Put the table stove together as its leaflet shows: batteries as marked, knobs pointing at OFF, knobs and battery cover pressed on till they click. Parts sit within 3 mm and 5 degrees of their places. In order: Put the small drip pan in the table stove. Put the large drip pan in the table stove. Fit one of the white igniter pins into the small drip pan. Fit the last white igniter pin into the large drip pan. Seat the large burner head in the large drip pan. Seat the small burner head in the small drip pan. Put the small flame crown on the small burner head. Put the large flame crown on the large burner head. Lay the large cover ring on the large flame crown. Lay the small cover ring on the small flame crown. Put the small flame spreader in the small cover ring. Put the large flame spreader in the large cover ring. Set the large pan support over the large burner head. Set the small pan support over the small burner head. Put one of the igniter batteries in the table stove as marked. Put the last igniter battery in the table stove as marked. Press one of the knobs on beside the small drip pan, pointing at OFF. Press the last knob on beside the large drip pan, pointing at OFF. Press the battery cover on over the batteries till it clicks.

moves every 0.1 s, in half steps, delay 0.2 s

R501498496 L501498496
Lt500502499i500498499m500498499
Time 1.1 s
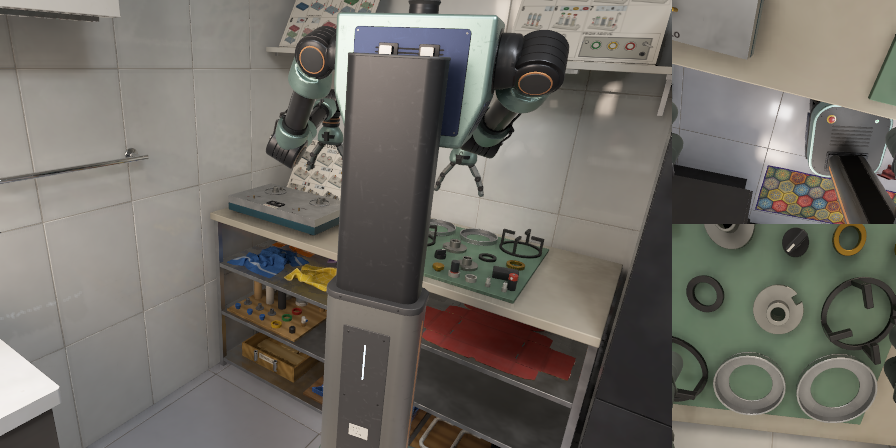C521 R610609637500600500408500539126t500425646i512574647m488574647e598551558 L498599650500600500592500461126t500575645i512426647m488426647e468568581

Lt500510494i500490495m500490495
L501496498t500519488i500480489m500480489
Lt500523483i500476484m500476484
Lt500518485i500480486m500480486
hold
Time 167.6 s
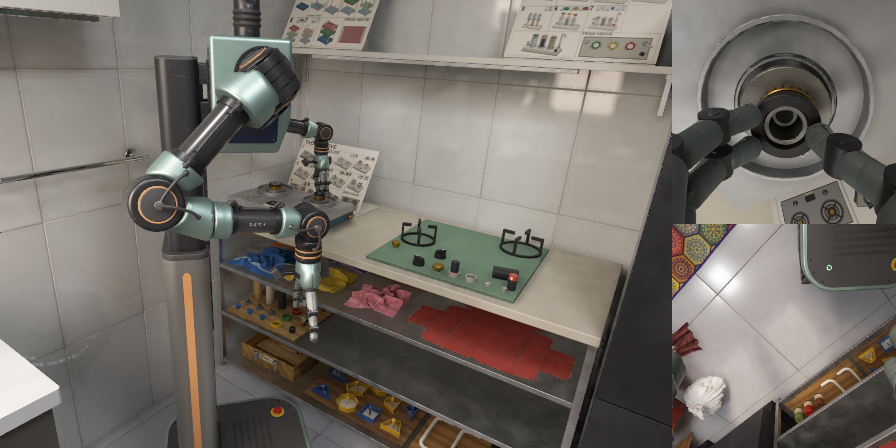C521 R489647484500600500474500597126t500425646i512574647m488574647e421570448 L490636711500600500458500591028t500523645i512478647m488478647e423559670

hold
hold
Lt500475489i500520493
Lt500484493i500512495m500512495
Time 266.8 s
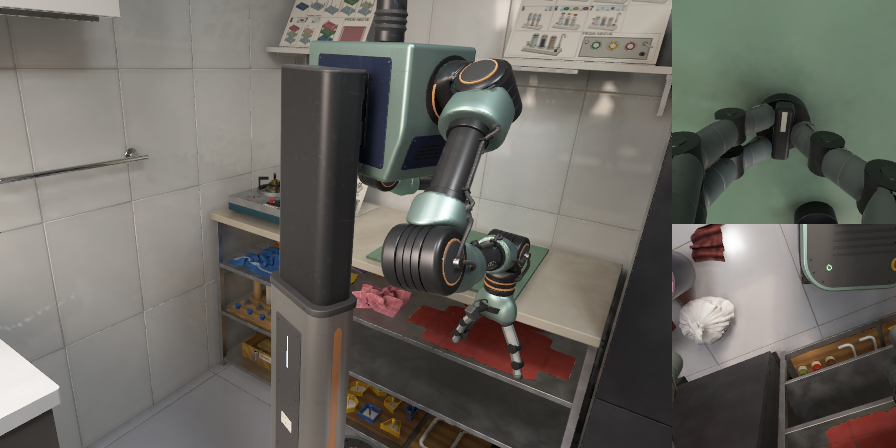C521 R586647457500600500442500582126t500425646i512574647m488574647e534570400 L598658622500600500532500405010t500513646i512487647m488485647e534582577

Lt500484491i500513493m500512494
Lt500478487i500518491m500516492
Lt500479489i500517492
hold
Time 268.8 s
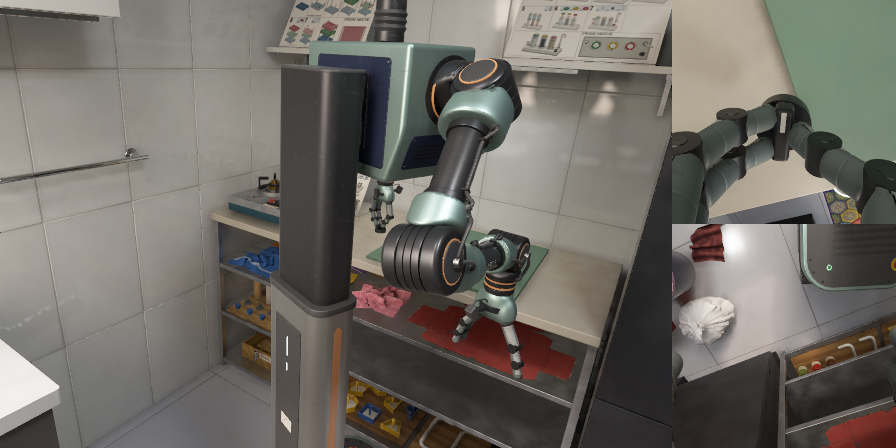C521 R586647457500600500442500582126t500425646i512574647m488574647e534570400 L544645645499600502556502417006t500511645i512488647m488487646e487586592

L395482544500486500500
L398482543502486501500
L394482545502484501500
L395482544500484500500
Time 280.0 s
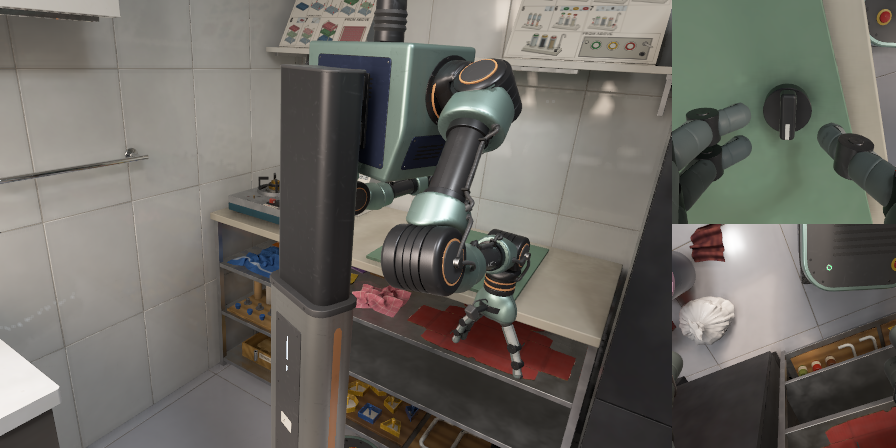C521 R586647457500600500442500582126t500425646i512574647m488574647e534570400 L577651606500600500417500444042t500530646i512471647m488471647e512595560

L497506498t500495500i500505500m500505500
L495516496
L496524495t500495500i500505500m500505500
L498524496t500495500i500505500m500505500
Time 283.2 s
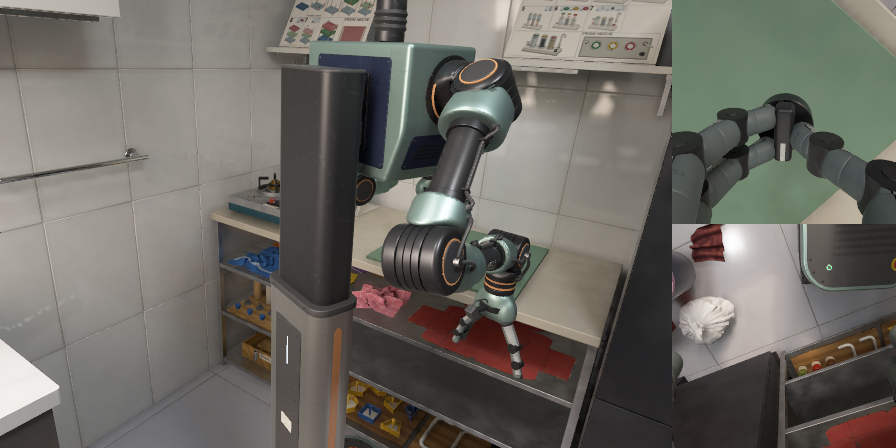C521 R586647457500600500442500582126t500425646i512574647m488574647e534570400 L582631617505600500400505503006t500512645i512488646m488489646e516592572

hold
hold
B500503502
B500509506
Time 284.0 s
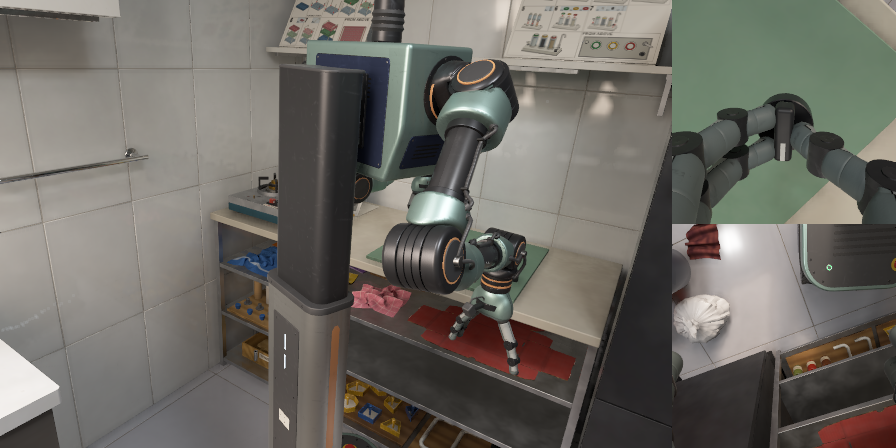C521 R584648462500600501440499580126t500425646i512574647m488574647e533570403 L576630622504600500400504502006t500512645i512488646m488489646e513591576

B496555538
B495561543
B495565545
B495570549
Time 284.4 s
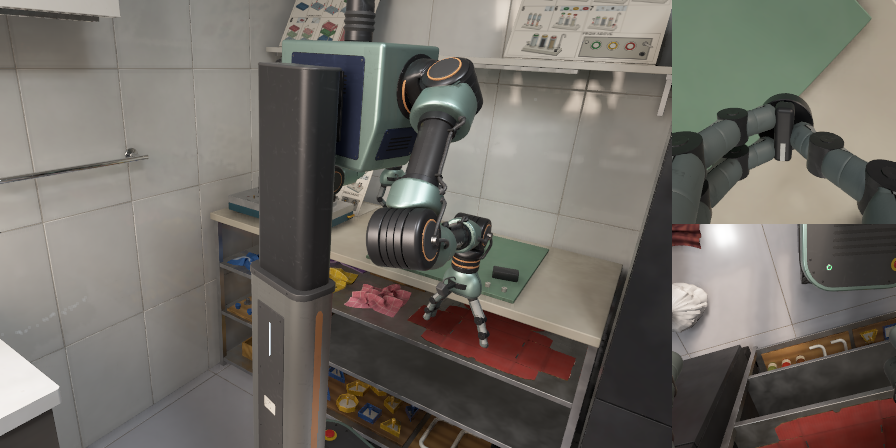C521 R573647485500600500433500574126t500425646i512574647m488574647e528570419 L550630644504600500400504493006t500512645i512488646m488489646e494591590

B495571549
B494572550
B494573551
B494570550
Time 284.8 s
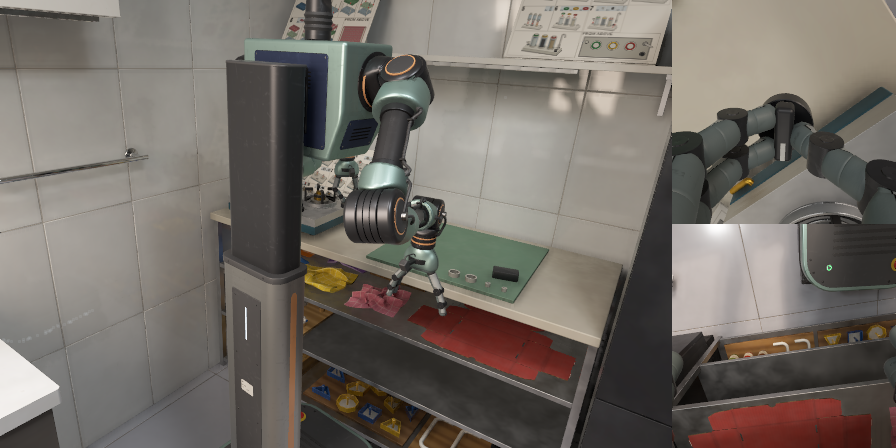C521 R555647515500600500423500564126t500425646i512574647m488574647e520570443 L510630669504600501402504479006t500512645i512488646m488489646e462591607

B495567547
B495564544
Lt500481491i500517492m500517492 B496558540
B496550535
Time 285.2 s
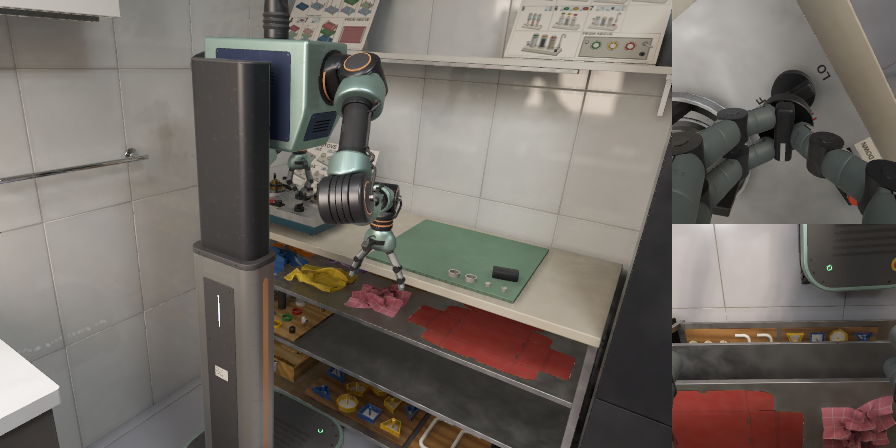C521 R532647542500600500415500553126t500425646i512574647m488574647e508570466 L466630688504600501406504465006t500512645i512488646m488489646e427591620

B497542530
B498534524
B499524517
B500515510
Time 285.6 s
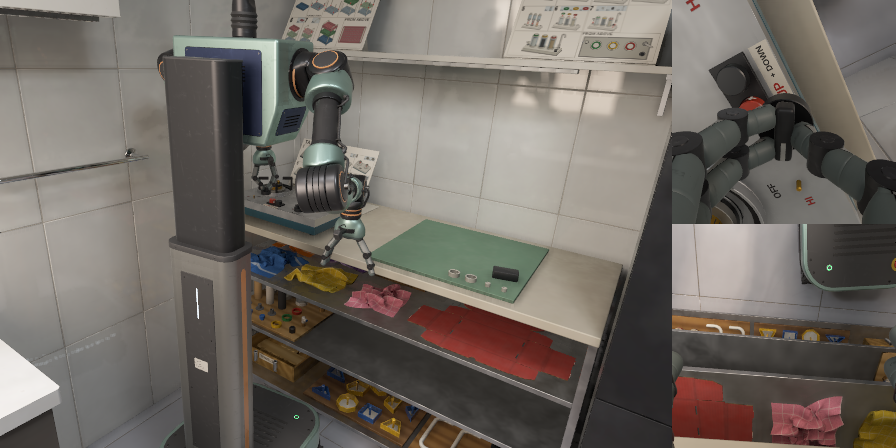C521 R513647558501600500410500544126t500425646i512574647m488574647e496570482 L433631698504600501410505456006t500512645i512489646m488489646e400591627

hold
hold
hold
hold
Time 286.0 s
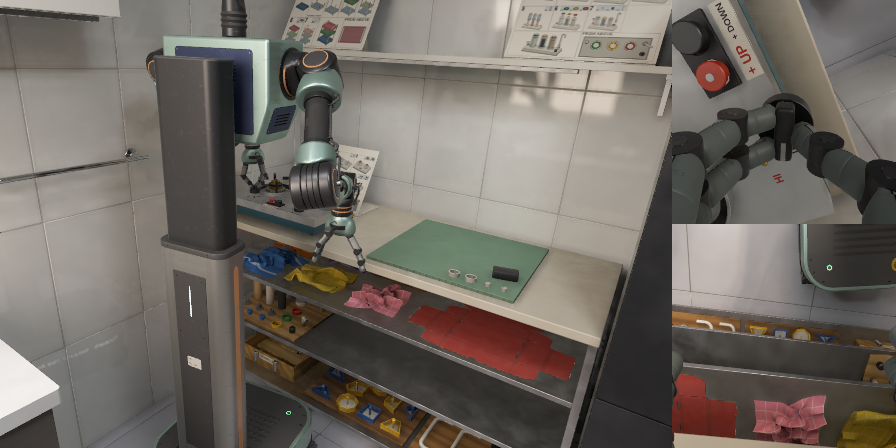C521 R508647563500600500409500542126t500425646i512574647m488574647e492570487 L425630700504600502411505454006t500512645i512489646m488489646e391591629

hold
hold
L497496508500510500500
L498494516500522500500
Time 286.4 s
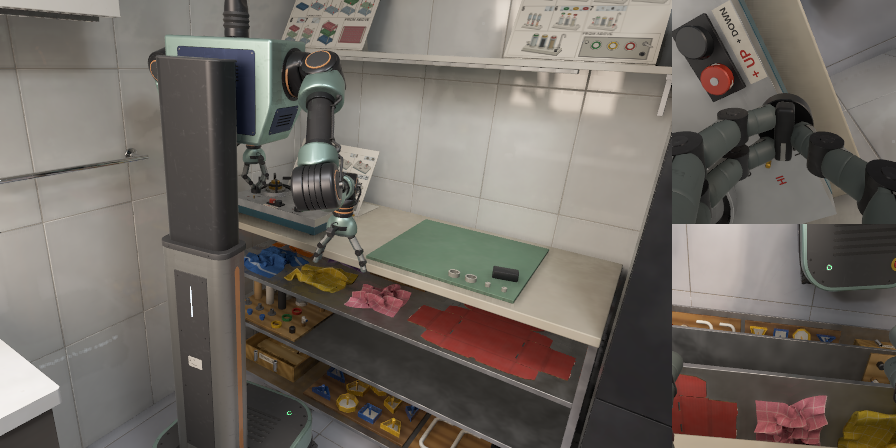C521 R509647562500600500409500542126t500425646i512574647m488574647e492570487 L426630700504600502411504454006t500512645i512489646m488489646e391591629

L498490529500540500500
L496488539500554500500
L496484549501566498500
L495484551501572498500
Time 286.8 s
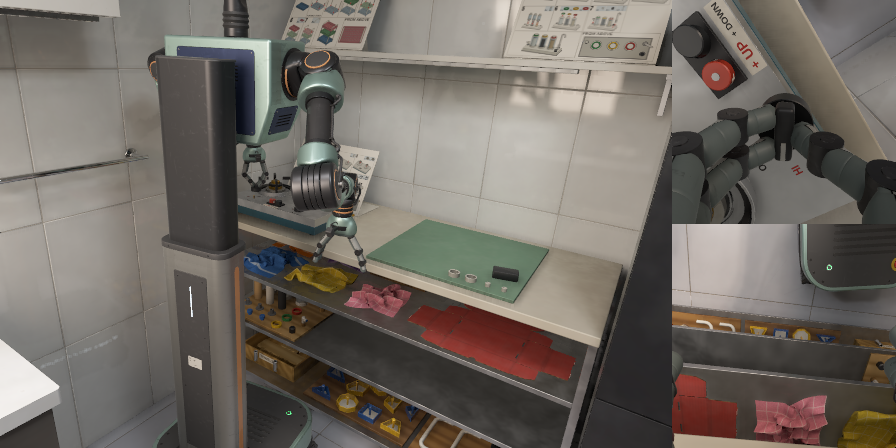C521 R509647562500600500409500542126t500425646i512574647m488574647e492570487 L425629704504600501404504473006t500512645i512489646m488489646e391590632

L494484555500576500500
L495486554500574500500
L497492548502566501500
L496504539503556500500
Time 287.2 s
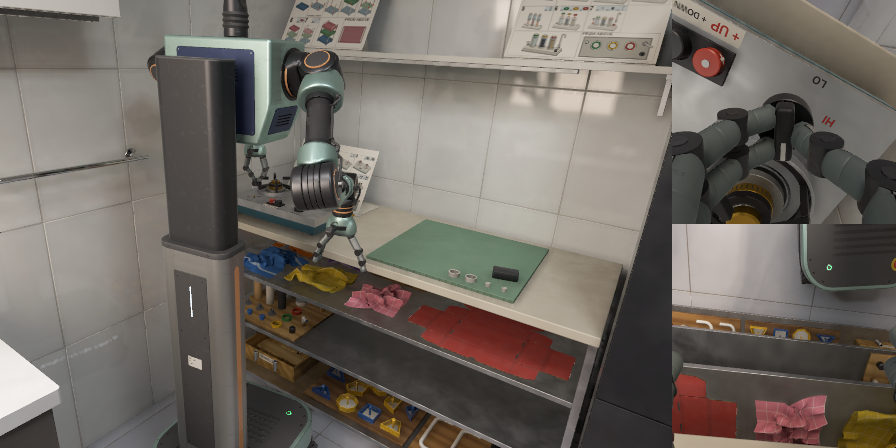C521 R509647562500600500409500542126t500425646i512574647m488574647e492570487 L425627715504600498403505524006t500512645i512489646m488489646e392584642

L496528525501538498500
L496546512500520500500
L499550502
L500538500
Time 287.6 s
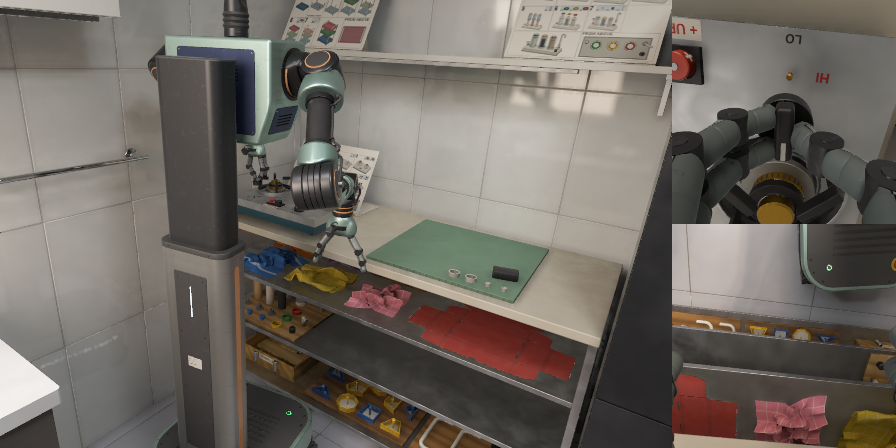C521 R509647562500600500409500542126t500425646i512574647m488574647e492570487 L424630722504600497416505555006t500512645i512489646m488489646e394578650

L500520497503500500500
L500506497
hold
hold
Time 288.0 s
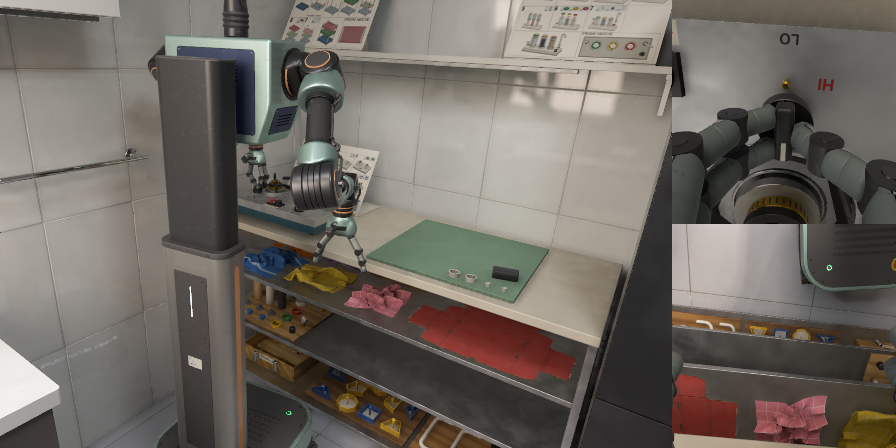C521 R509647562500600500409500542126t500425646i512574647m488574647e492570487 L424637723504600497417504556006t500512645i512489646m488489646e395578650

hold
L489500484
L482500471
L480502470
L489500482
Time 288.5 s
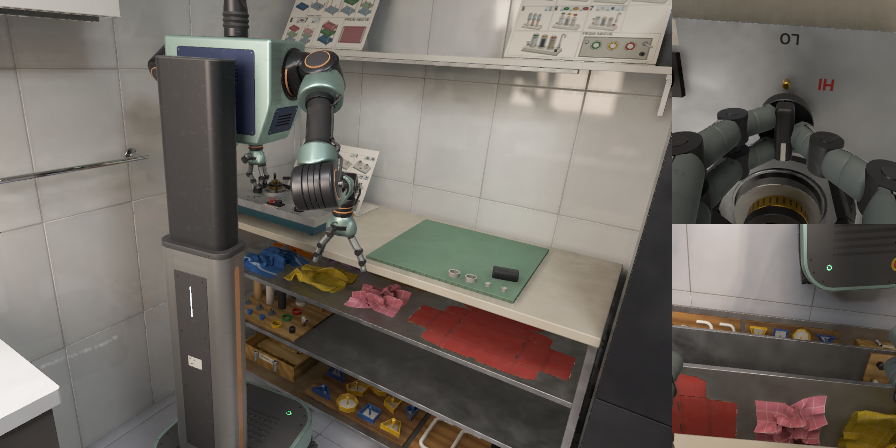C521 R509647562500600500409500542126t500425646i512574647m488574647e492570487 L424637722504600498417504556006t500512645i512489646m488489646e394579649

hold
L500500497
hold
hold
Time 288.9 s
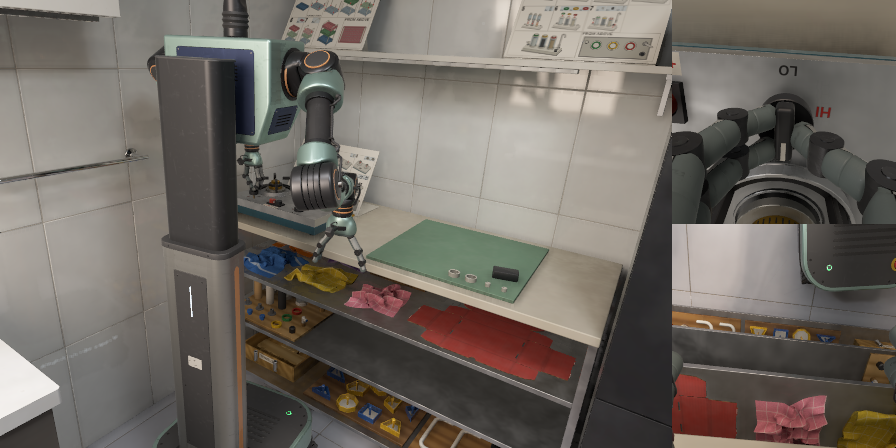C521 R509647562500600500409500542126t500425646i512574647m488574647e492570487 L421638718504600498417504556006t500512645i512489646m488489646e391582645

hold
hold
hold
L500496497
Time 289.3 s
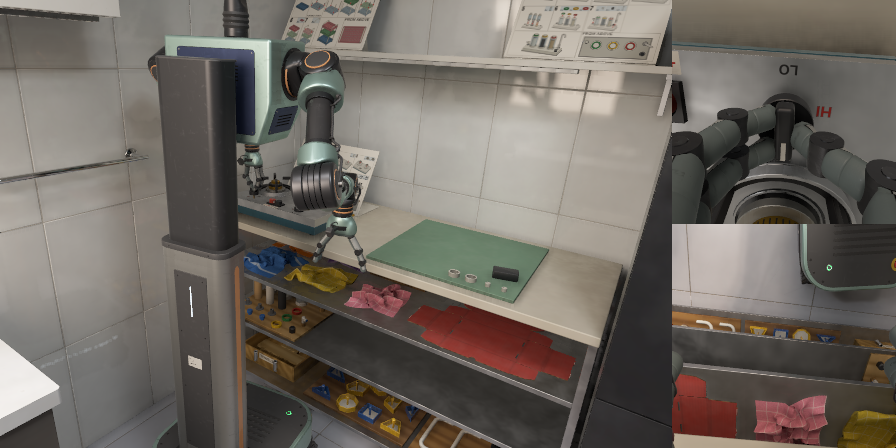C521 R509647562500600500409500542126t500425646i512574647m488574647e492570487 L421638718504600498417504556006t500512645i512489646m488489646e391582645

hold
L500498497
hold
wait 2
L498502499
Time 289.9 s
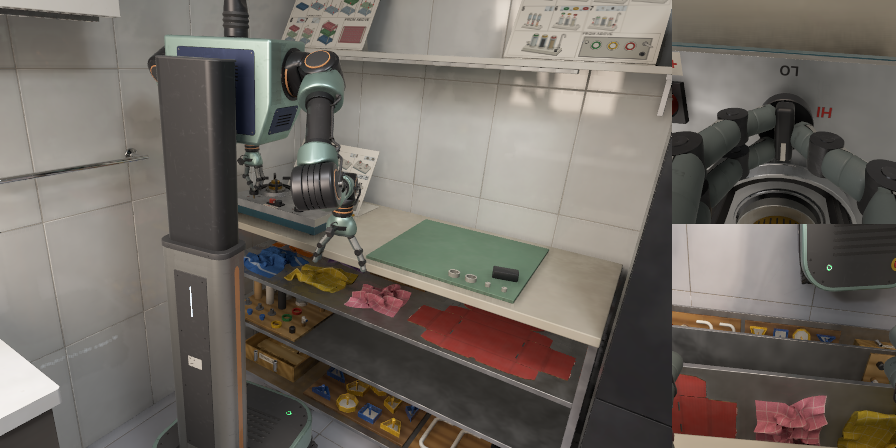C521 R509647562500600500409500542126t500425646i512574647m488574647e492570487 L421638718504600498417504556006t500512645i512489646m488489646e391582645

L498506499
L498508499
L500508497
L500510497
L500510497
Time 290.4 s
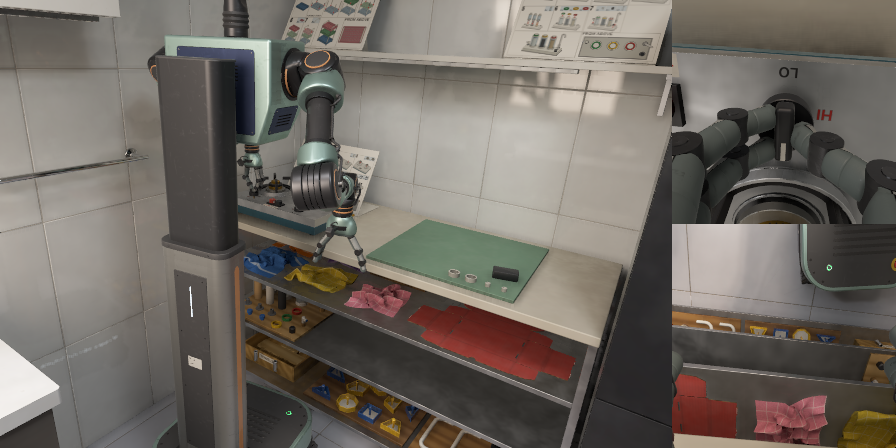C521 R509647562500600500409500542126t500425646i512574647m488574647e492570487 L421639718504600498417504556006t500512645i512489646m488489646e391582645

L498510499
L498510499
L500510497
L500510497
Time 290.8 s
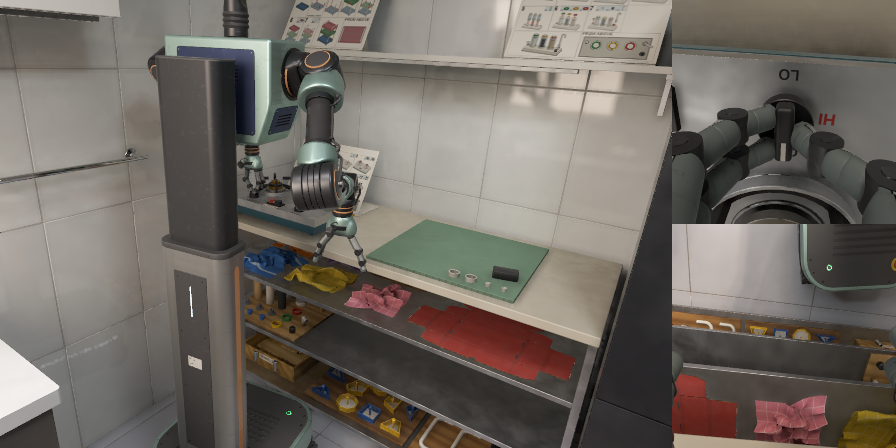C521 R509647562500600500409500542126t500425646i512574647m488574647e492570487 L421641718504600498417504556006t500512645i512489646m488489646e391582644

L500514497
L500518497
L500522497
L500526497
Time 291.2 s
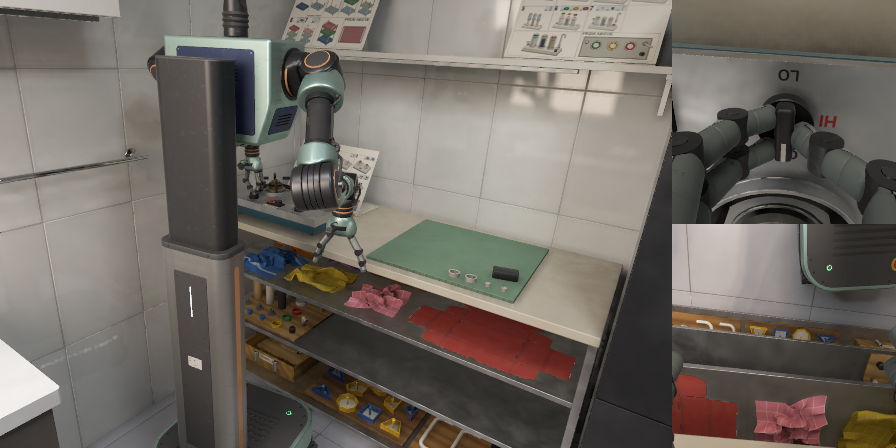C521 R509647562500600500409500542126t500425646i512574647m488574647e492570487 L421642718504600498417504556006t500512645i512489646m488489646e392582645

L498530496t500480490i500516494m500515494
L498534496
L499502504500500500500
hold
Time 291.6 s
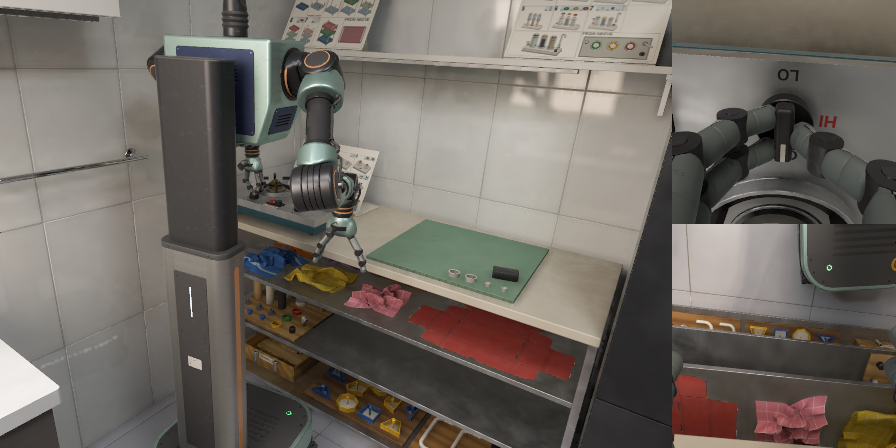C521 R509647562500600501409500542126t500425646i512574647m488574647e492570487 L421643718504600499417504556006t500511645i512489646m488489646e392582645

hold
hold
hold
L500504503500500500500
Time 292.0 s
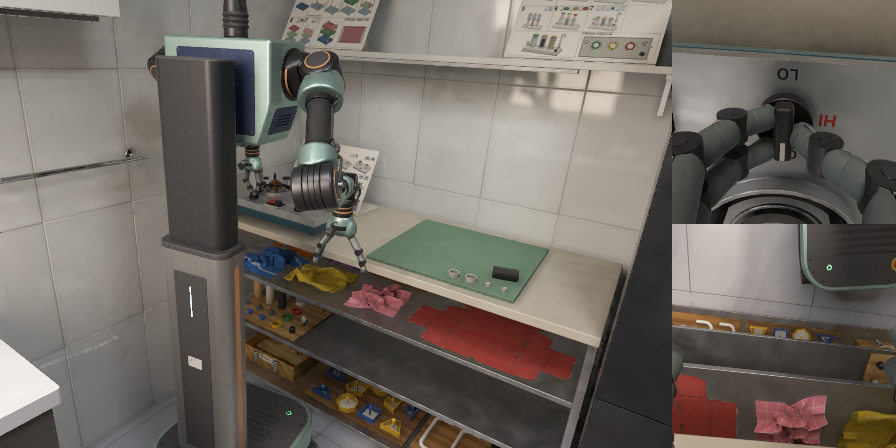C521 R509647562500600500409500542126t500425646i512574647m488574647e492570487 L421642718503600498417504556006t500511645i512488646m488488646e392582645

L499500502
hold
hold
hold
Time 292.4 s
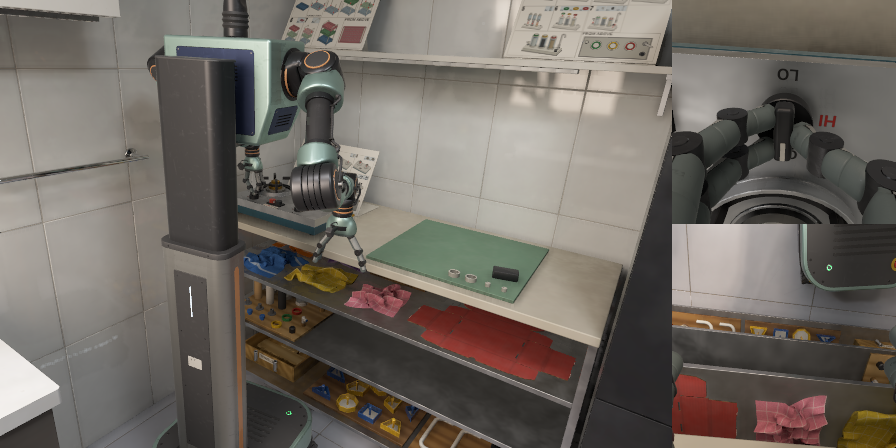C521 R509647562500600500409500542126t500425646i512574647m488574647e492570487 L421642718504600498417504556006t500511645i512488647m488488646e392582645

Lt500484492i500513494m500513494
L500502503t500494497i500505498m500505498
Lt500501500i500499500m500499500
Lt500502500i500498500m500498500
Lt500503500i500497500m500497500
L499502502t500504500i500496500m500496500
Lt500513501i500488500m500489500
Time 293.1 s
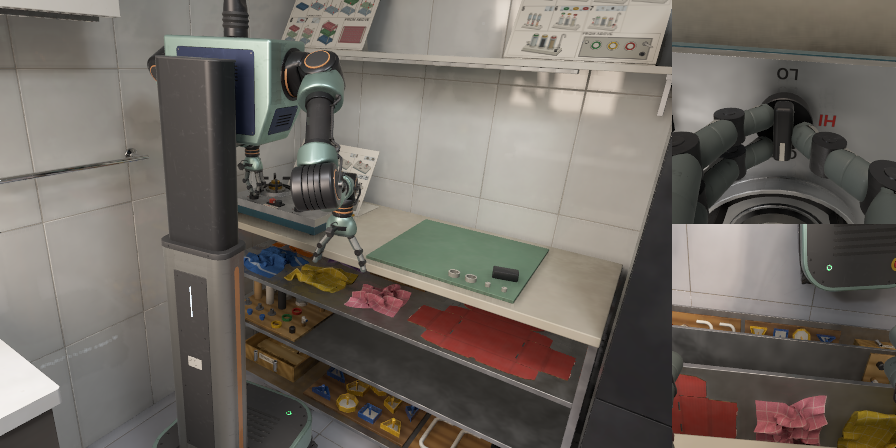C521 R509647562500600500409500542126t500425646i512574647m488574647e492570487 L421643718503600498417504556010t500513645i512486647m488486647e392582645

Lt500525501i500477500m500481500
Lt500537500i500468499m500474500
Lt500529499i500477499m500478500
Lt500512500i500489500m500486500
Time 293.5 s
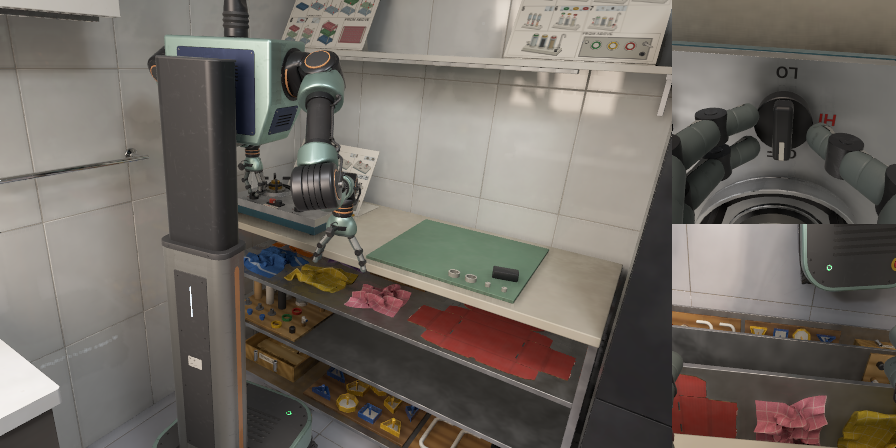C521 R509647562500600500409500542126t500425646i512574647m488574647e492570487 L421643719503600499417504556040t500529645i512471647m488473647e392582645

Lt500500501m500494500
L500494497t500496501
L501482498i500501500
L500466500502500501500
